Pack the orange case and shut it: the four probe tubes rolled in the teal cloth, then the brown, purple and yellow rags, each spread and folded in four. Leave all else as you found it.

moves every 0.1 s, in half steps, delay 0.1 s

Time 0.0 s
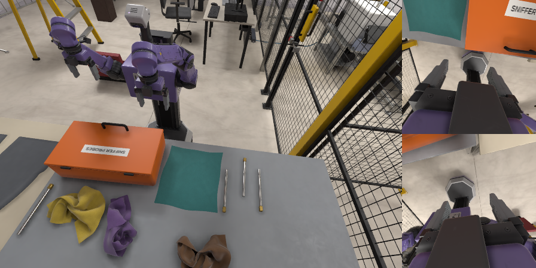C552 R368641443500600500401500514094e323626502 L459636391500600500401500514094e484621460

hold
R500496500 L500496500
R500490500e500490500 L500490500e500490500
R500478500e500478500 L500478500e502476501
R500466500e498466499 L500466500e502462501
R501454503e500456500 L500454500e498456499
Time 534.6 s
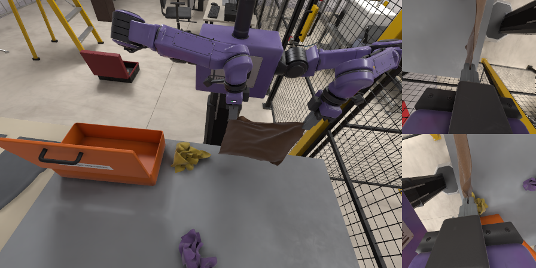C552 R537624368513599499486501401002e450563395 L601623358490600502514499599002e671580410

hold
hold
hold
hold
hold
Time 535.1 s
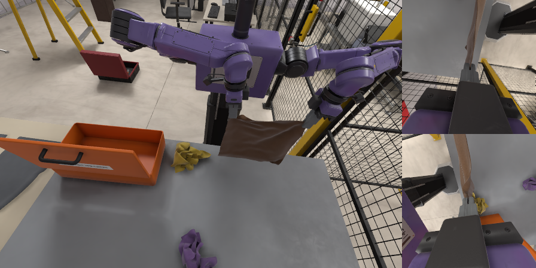C552 R536623368514599499486500401002e449563395 L601623359490599502514499599002e671580410

R500500500
hold
hold
hold
hold
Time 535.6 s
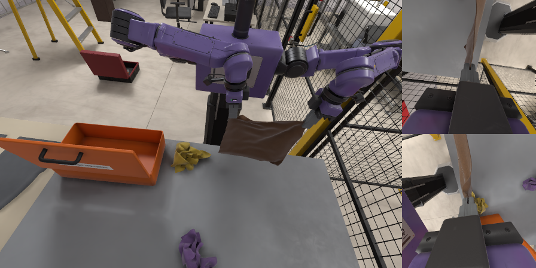C552 R537623368514599499486500401002e450563395 L601623359490599502514499599002e671580410

hold
hold
hold
hold
hold
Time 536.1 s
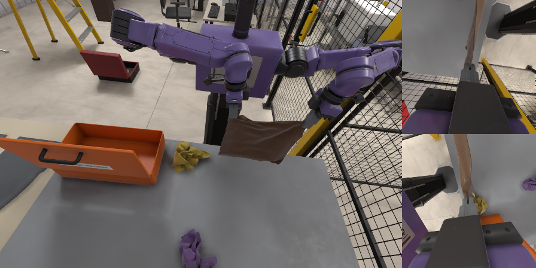C552 R537623368514599499486501401002e450563395 L601623359490599502514499599002e671580410

hold
hold
hold
hold
hold
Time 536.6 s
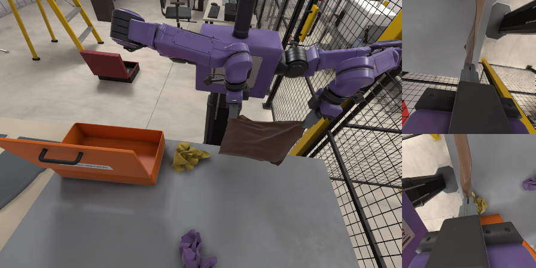C552 R537623368514599499486501401002e450563395 L601623359490599502514499599002e671580410

hold
hold
hold
hold
R499504497 L499504497
R498508495 L500510496e503510495
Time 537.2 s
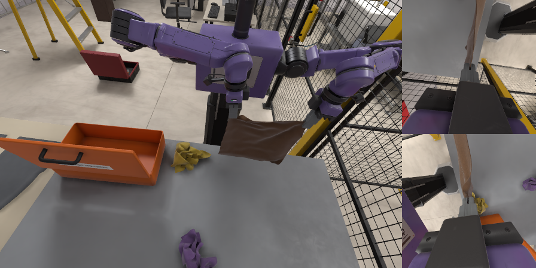C552 R537623368514599499486501401002e450563395 L601623359490599502514499599002e671580410

R497518488 L499520488e503520488
R495528482 L499528484497500501500e503524486
R494536471 L498538472e496514480
R492540461 L496540462500502500500
R491540454503500499500e502534477 L493540454504502500500
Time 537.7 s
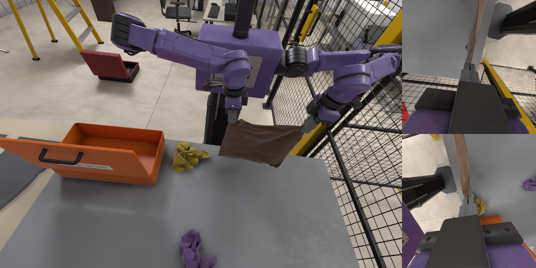C552 R536628364513599499486501401002e450567393 L601629355490599502514499599002e670582406

R491536449505500498500e505536476 L491536449504500500500
R491534445505500498500e507534477 L491534445504500500500
R491534445505500498500e510530478 L491534445504500500500
R492534447504500500500e513530477 L493534446504500500500
R494536448504500500500 L494536448504500500500
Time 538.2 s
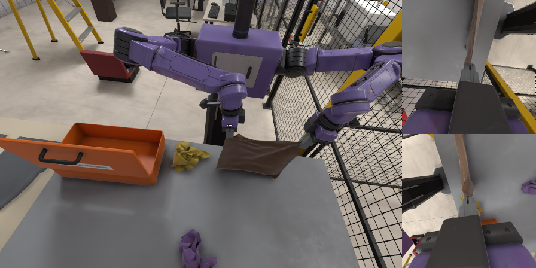C552 R534636353514599503486505401002e451573388 L599636344491599506514495599002e665577399

R493538450504500500500 L494536448504500500500
R493540450 L493538450
R492542452 L493540450
R494542453 L492542452
R493544454 L493544454
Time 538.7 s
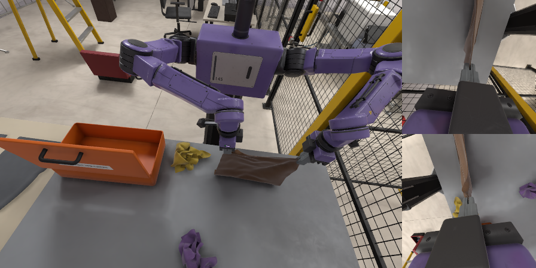C552 R532646341514599506487508401002e455581383 L598646332491599510514491599002e656575387

R495546455e515538483 L493546454
R495548455 L493548454
R494548457 L493548454
R492548456 L493548454
R492546456 L495546455
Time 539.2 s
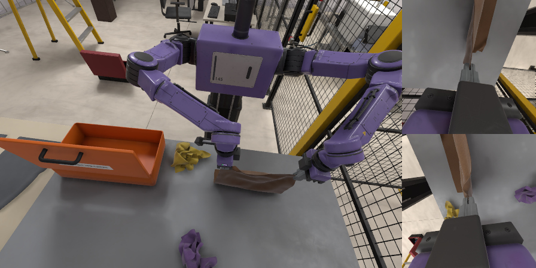C552 R531657330514599506487508401002e459589379 L596657322491599510515491599002e650578379

R493546454496500500500 L493546454496500500500
R493548454493500501500 L494546453491500500500
R493548454490500502500 L494546453488500501500e482532473
R493546454488500501500e515536492 L493546454488500503500e485532477
R495540460489500499500 L495540460490498502500
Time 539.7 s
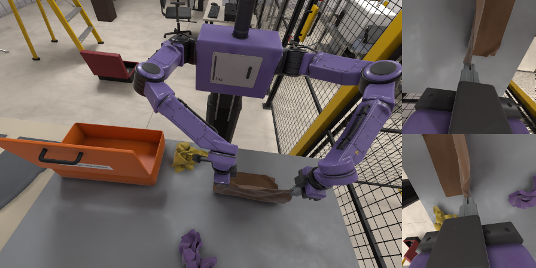C552 R529667320514599503487505401002e464596377 L595668311491599506515495599002e644584372

R498534468491500500500 L496534467493498501500
R497522479 L498522477493500501500
R497514488 L498514486
R499506493497500501500 L499506493
hold
